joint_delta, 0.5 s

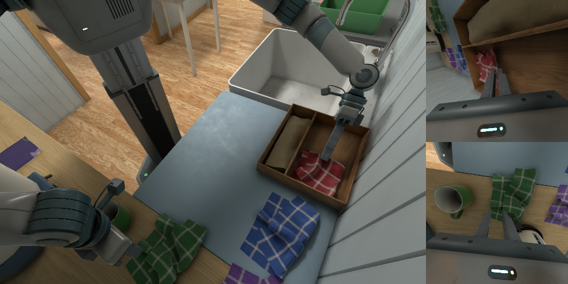R joints 80 43 -105 103 -103 71 -50, 571 -244 108, -1 0 -100, 92 38 -1, 31. L joints 37 50 -48 64 108 -58 9, 659 384 37, 27 -64 -72, -28 67 -69, 9. Torso joints 880. Base. Camera 802 -78 669, -54 25 -81, 55 83 -11

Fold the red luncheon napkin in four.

L577516429604372486697496 B500500500
